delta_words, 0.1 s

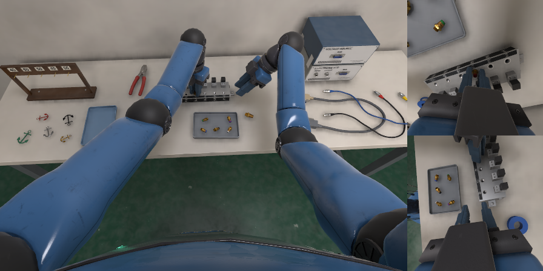R 136 619 564, -57 82 -3, -4 0 100, 30. L -32 659 587, 0 100 0, -88 0 48, 17. Camera 705, 0 86 50, 100 0 0

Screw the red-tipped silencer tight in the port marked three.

L right 0 close 17
